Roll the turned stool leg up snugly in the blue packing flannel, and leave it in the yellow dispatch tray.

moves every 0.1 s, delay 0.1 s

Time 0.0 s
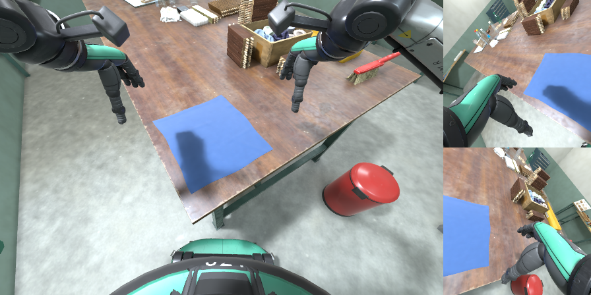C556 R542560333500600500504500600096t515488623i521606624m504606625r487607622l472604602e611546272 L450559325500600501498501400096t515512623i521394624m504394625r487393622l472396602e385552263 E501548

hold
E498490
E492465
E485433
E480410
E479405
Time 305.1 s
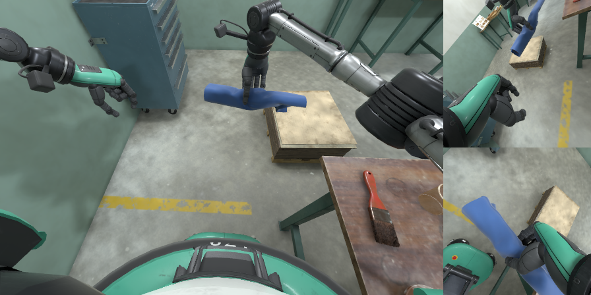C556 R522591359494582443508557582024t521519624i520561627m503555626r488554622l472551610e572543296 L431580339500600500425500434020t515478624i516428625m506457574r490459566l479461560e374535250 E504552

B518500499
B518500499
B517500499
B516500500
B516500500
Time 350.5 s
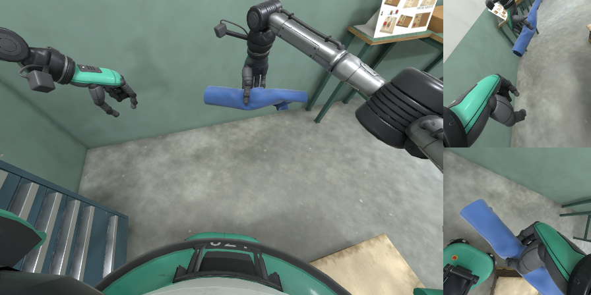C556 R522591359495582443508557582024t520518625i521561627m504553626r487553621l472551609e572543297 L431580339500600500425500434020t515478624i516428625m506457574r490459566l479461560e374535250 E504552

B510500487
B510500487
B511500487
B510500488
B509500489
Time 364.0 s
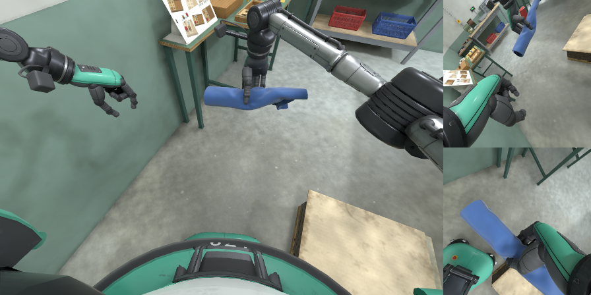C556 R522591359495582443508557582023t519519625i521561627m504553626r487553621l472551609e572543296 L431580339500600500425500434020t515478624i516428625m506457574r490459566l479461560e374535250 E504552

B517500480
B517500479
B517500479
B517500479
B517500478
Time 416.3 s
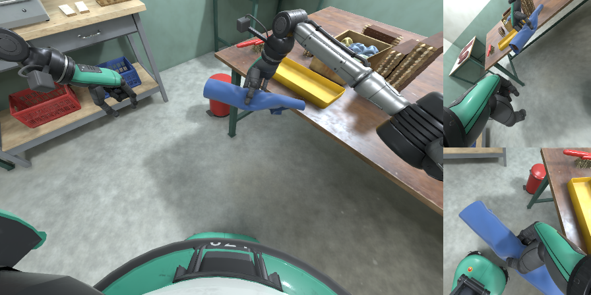C556 R523591359473582450494551586022t519519625i521561627m504553626r488552621l472551610e583550290 L431580339500600500425500434020t515478624i516428625m506457574r490459566l479461560e374535249 E504552

B517496497
B517495497
B517496497
B517496497
B517496497
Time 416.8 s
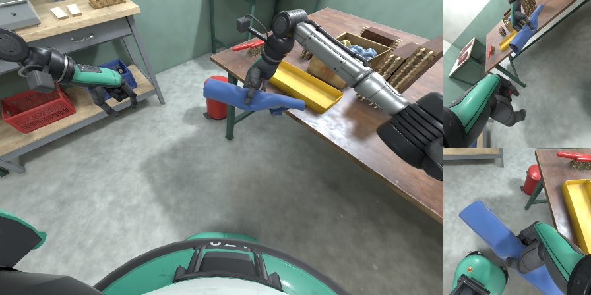C556 R523591359473582450494551586022t519519625i521561627m504553626r488552621l472551610e583550290 L431580339500600500425500434020t515478624i516428625m506457574r490459566l479461560e374535249 E504552

B517496498
B517496498
B516496497
B516496497
B516496497
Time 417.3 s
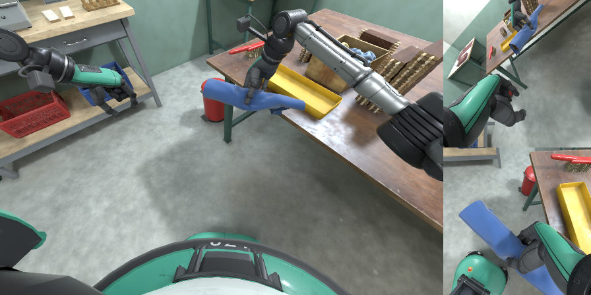C556 R523591359473582450494551586022t519519625i521561627m504553626r488552621l472551610e583550290 L431580339500600500425500434020t515478624i516428625m506457574r490459566l479461560e374535249 E504552

B516495497
B516496497
B516496498
B516496497
B516496497
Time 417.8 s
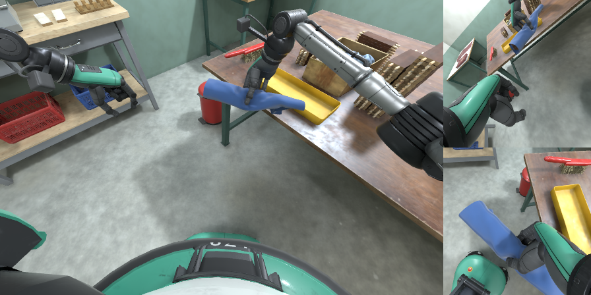C556 R523591359473582450494551586022t519519625i521561627m504553626r488552621l472551610e583550290 L431580339500600500425500434020t515478624i516428625m506457574r490459566l479461560e374535249 E504552

B515497497
B515496498
B515496498
B514496498
B514497497
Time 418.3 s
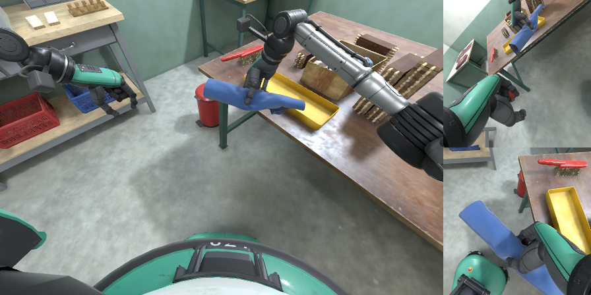C556 R523591359473582450494551586022t519519625i521561627m504553626r488552621l472551610e583550290 L431580339500600500425500434020t515478624i516428625m506457574r490459566l479461560e374535249 E504552

B514497497
B514497498
B514496498
B514496498
B513497498
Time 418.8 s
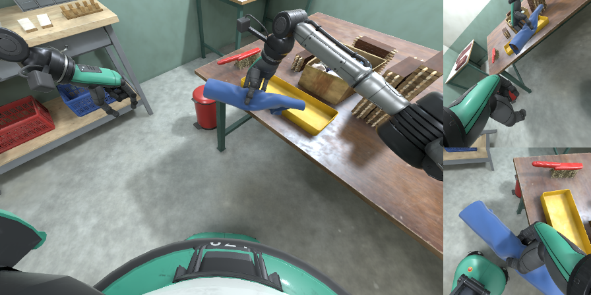C556 R523591359473582450494551586022t519519625i521561627m504553626r488552621l472551610e583550290 L431580339500600500425500434020t515478624i516428625m506457574r490459566l479461560e374535249 E504552

B513497498
B513497497
B513497498
B512497498
B512497498
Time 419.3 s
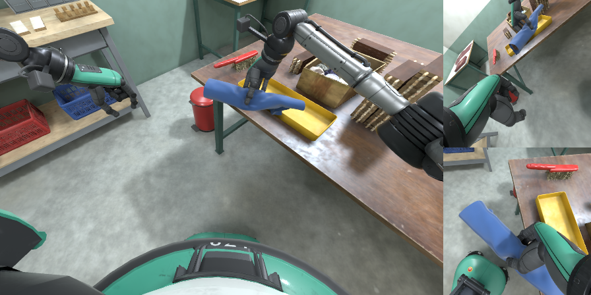C556 R523591359473582450494551586022t519519625i521561627m504553626r488552621l472551610e583550290 L431580339500600500425500434020t515478624i516428625m506457574r490459566l479461560e374535249 E504552

B512497498
B511497498
B511497498
B511497498
B511497498
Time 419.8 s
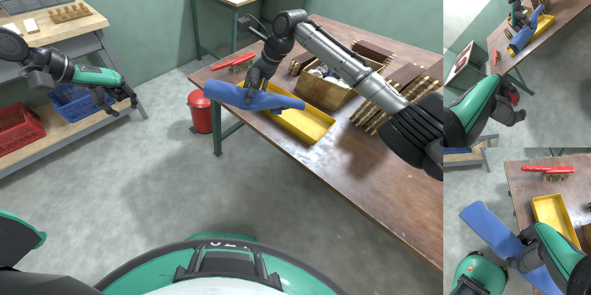C556 R523591359473582450494551586022t519519625i521561627m504553626r488552621l472551610e583550290 L431580339500600500425500434020t515478624i516428625m506457574r490459566l479461560e374535250 E504552

B510498498
B510498498
B510497498
B509497499
B509498499
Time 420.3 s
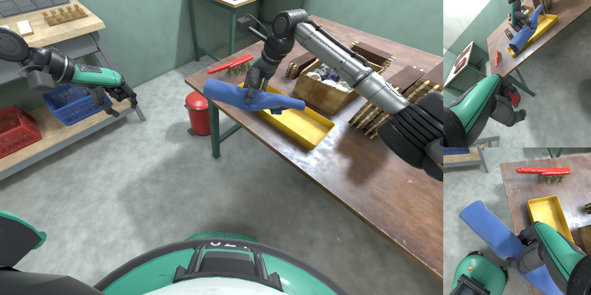C556 R523591359473582450494551586022t519519625i521561627m504553626r488552621l472551610e583550290 L431580339500600500425500434020t515478624i516428625m506457574r490459566l479461560e374535250 E504552

B509498498
B509498498
B508498499
B508498499
B507498499
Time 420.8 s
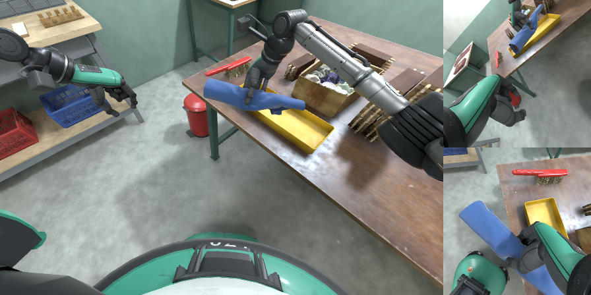C556 R523591359473582450494551586022t519519625i521561627m504553626r488552621l472551610e583550290 L431580339500600500425500434020t515478624i516428625m506457574r490459566l479461560e374535250 E504552

B507498499
B507498499
B507499499
B506499499
B505499499
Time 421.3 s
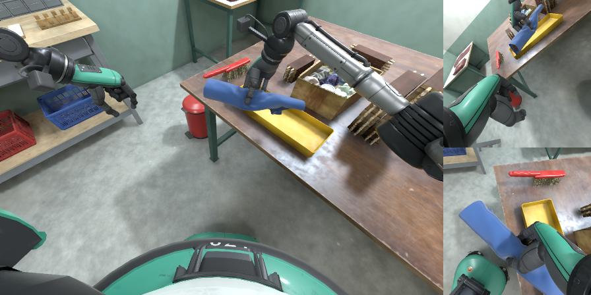C556 R523591359473582450494551586022t519519625i521561627m504553626r488552621l472551610e583550290 L431580339500600500425500434020t515478624i516428625m506457574r490459566l479461560e374535250 E504552

B505498499
B505498499
B505499499
B505499499
B504499499
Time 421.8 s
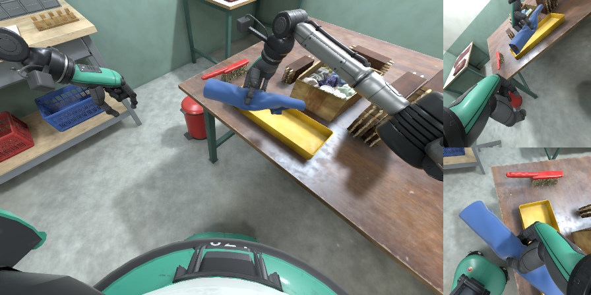C556 R523591359473582450494551586022t519519625i521561627m504553626r488552621l472551610e583550291 L431580339500600500425500434020t515478624i516428625m506457574r490459566l479461560e374535250 E504552

B503499500
B503499500
B503499499
B503500499
B503500500
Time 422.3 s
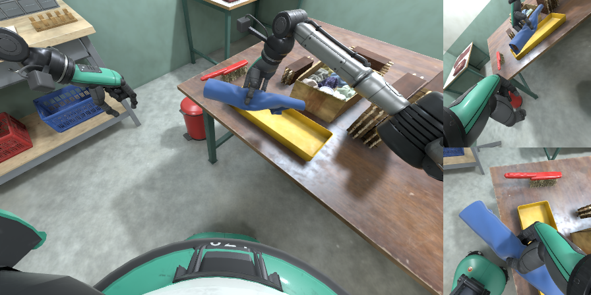C556 R523591359473582450494551586022t519519625i521561627m504553626r488552621l472551610e583550291 L431580339500600500425500434020t515478624i516428625m506457574r490459566l479461560e374535250 E504552

hold
B501499500
hold
B501500499
hold
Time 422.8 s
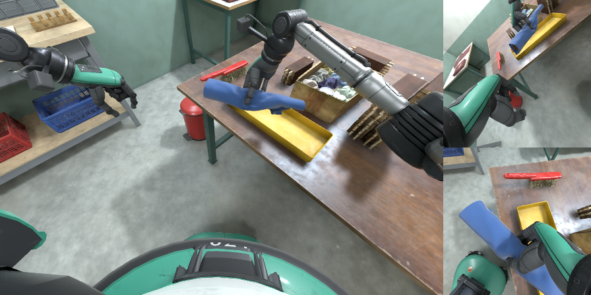C556 R523591359473582450494551586022t519519625i521561627m504553626r488552621l472551610e583550291 L431580339500600500425500434020t515478624i516428625m506457574r490459566l479461560e374535250 E504552

hold
hold
hold
hold
hold
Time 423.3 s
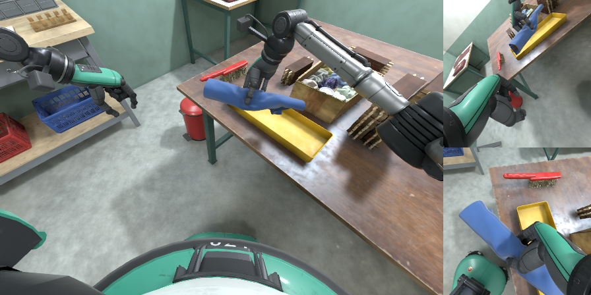C556 R523591359473582450494551586022t519519625i521561627m504553626r488552621l472551610e583550291 L431580339500600500425500434020t515478624i516428625m506457574r490459566l479461560e374535250 E504552

hold
hold
R504501501500503500500
R509504502499508500500
R516508503498514499500
R522512504498519499500
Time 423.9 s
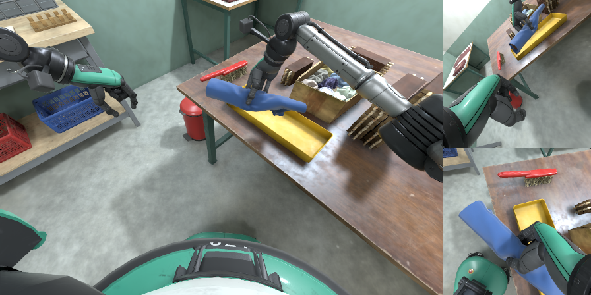C556 R525592360469582451501552586022t519519625i521561627m504553626r488552621l472552610e584550290 L431580339500600500425500434020t515478624i516428625m506457574r490459566l479461560e374535250 E504552

R527514505498522499500
R528515506498524499500
R526515506498524498500
R524517505498521498500
R519519504499516498500
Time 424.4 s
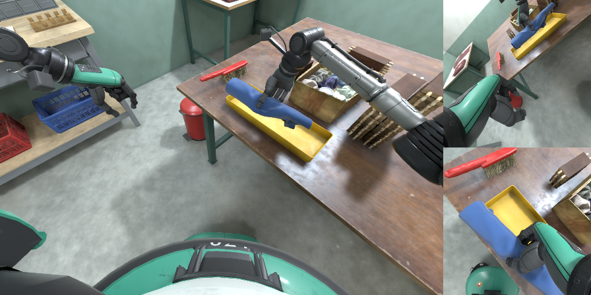C556 R538600363453581465537554576023t519519625i521561627m504553626r488552621l472552610e591554286 L431580339500600500425500434020t515478624i516428625m506457574r490459566l479461560e374535250 E504552

R513522504500510498500
R507524504501505498500
R505524504502502498500
R505521504505500496500
R506519505507500493500e502502498
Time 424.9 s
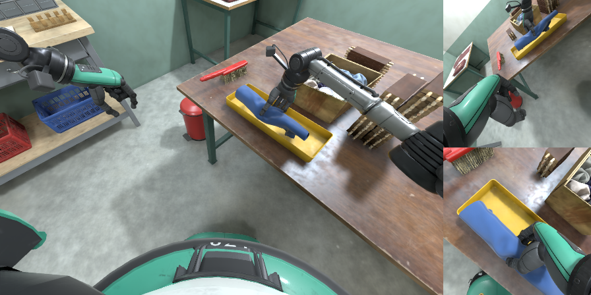C556 R544613365452583472549552570023t519519625i521561627m504553626r488552621l472552610e591558283 L431580339500600500425500434020t515478624i516428625m506457574r490459566l479461560e374535250 E504552

R507515506509500490500
R508512507511500488500
R508510506512500487500
R507508506513500486500
R506505505514500485500
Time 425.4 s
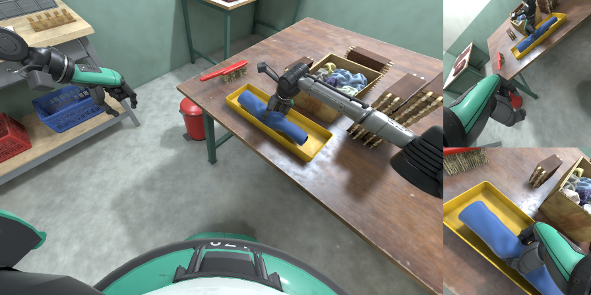C556 R549621369471595488557527578022t519519625i521561627m504553626r488552621l472552610e592559282 L431580339500600500425500434020t515478624i516428625m506457574r490459566l479461560e374535250 E504552

R504503504514500485500
R503502502511500488500
R502501501507501493500
R501500500503500497500
R500500500501500499500
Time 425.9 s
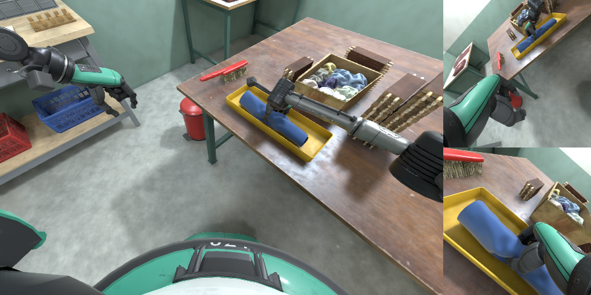C556 R551623372492599507560499580022t519519625i521561627m504553626r488552621l472552610e592561281 L431580339500600500425500434020t515478624i516428625m506457574r490459566l479461560e374535250 E504552

hold
R500499500
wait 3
R500498500
hold
hold
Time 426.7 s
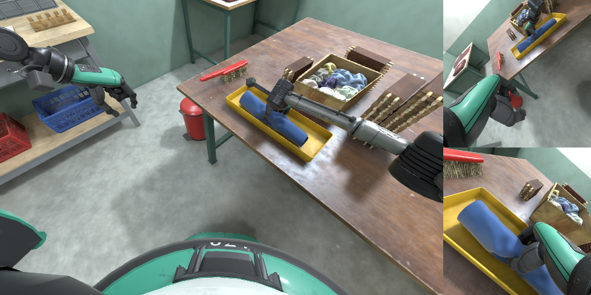C556 R551623372492599507560499580022t519519625i521561627m504553626r488552621l472552610e592561281 L431580339500600500425500434020t515478624i516428625m506457574r490459566l479461560e374535250 E504552

hold
Rt498519496i500489497m500499498r500503501l499501501
Rt497506499i500504500m500513501r500511502l497513503
Rt497492500i500520500m500528501r500529502l498528501
Rt498486500i499519499m500528500r500531500l502531498
Rt499485500i500521498l502518498
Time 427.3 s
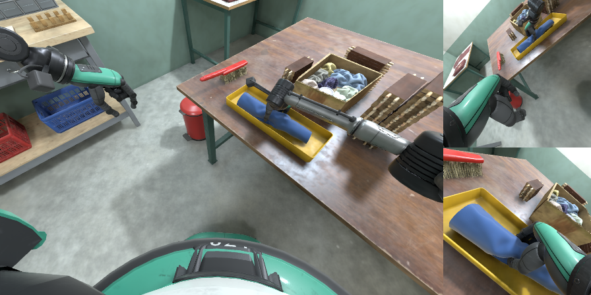C556 R551622372492599507560499580041t516517625i521574627m504573627r487573623l470573612e592561281 L431580339500600500425500434020t515478624i516428625m506457574r490459566l479461560e374535250 E504552

Rt500492500i500511499m500509499l502511497
Ri500505499
hold
Rt500501500l501500500
R500498499l500501500
R500494500
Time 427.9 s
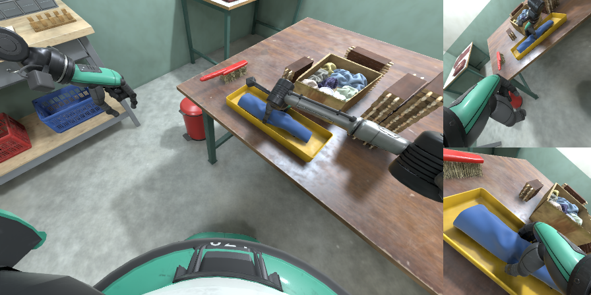C556 R551622372492599507560499580066t515506625i521587625m504587626r487588622l473589609e592561281 L431580339500600500425500434020t515478624i516428625m506457574r490459566l479461560e374535250 E504552

R500489500
R500483500
R500476500
R499470499e506487503
R499465497
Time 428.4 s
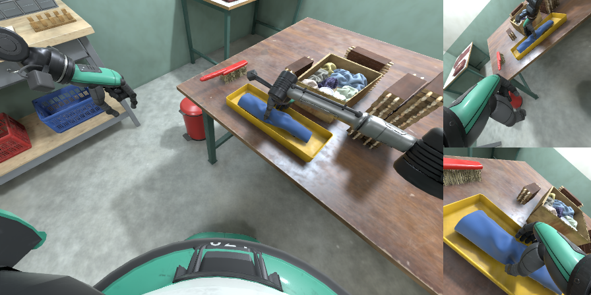C556 R551615372492599508560499580066t515506625i521587625m504587626r487588622l472590609e594559281 L431580339500600500425500434020t515478624i516428625m506457574r490459566l479461560e374535250 E504552

R498462493
R496459488
R495457485
R495458483
R496465485e506486501
